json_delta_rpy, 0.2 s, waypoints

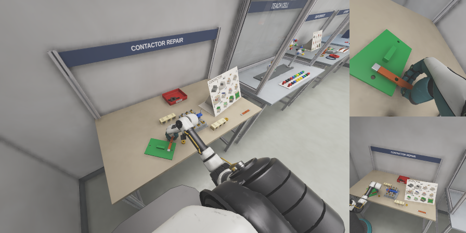R 450 -264 28, 0 0 -100, 71 70 0, 11, tips 15 34 124, 23 60 125, 6 60 125, -10 41 57, -21 41 52. Base. Head -32 46. Camera 60 -47 709, 59 -36 -72, -52 -85 0

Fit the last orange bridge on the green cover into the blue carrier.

{"arm": {"position": {"x": 0.3, "y": -0.4, "z": 16.3}, "grip": 0.00, "thumb": {"thumb_x": 2.1, "thumb_y": 20.2, "thumb_z": -7.3}, "index": {"index_x": -1.8, "index_y": -11.0, "index_z": -3.9}, "middle": {"middle_x": -0.3, "middle_y": -10.0, "middle_z": -5.0}, "ring": {"ring_x": -0.5, "ring_y": 0.5, "ring_z": -0.6}, "little": {"little_x": 0.0, "little_y": 0.9, "little_z": -1.9}}, "base": {"forward": 0.1, "left": 0.1, "turn_left": 0.0}}
